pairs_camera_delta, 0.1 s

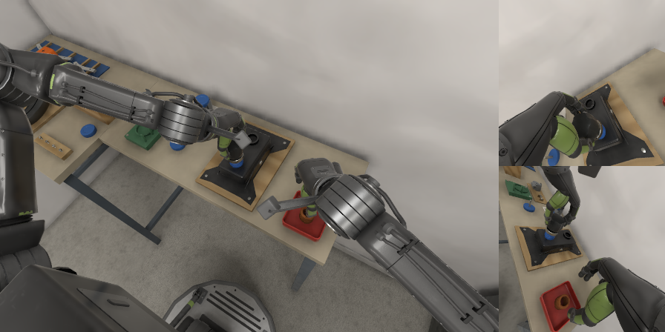R 120 61 554, 8 50 86, -7 -86 51, 62, tips 15 8 124, 24 85 126, 7 85 125, -10 40 66, -21 39 59. L -41 -51 647, 8 52 85, -40 80 -45, 44, tips 16 -16 124, 24 -74 125, 6 -75 125, -10 -43 56, -22 -42 51. Base. Camera 664, -8 -51 -85

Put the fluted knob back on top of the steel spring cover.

R: position x=+0 y=+0 z=+0 grip=+1 thumb thumb_x=+0 thumb_y=-1 thumb_z=+0 index index_x=+0 index_y=+0 index_z=+0 middle middle_x=-1 middle_y=+1 middle_z=+0 ring ring_x=+0 ring_y=+0 ring_z=+0 little little_x=+0 little_y=+0 little_z=+0 | L: position x=-2 y=+1 z=+0 rotation rx=+2.1 ry=+13.3 rz=+22.3 grip=-15 thumb thumb_x=+0 thumb_y=-27 thumb_z=-6 index index_x=-2 index_y=+13 index_z=-3 middle middle_x=+0 middle_y=+13 middle_z=-4 ring ring_x=+0 ring_y=+0 ring_z=+0 little little_x=+1 little_y=+1 little_z=+0 | base forward=+0 left=+0 turn_left=+0.0
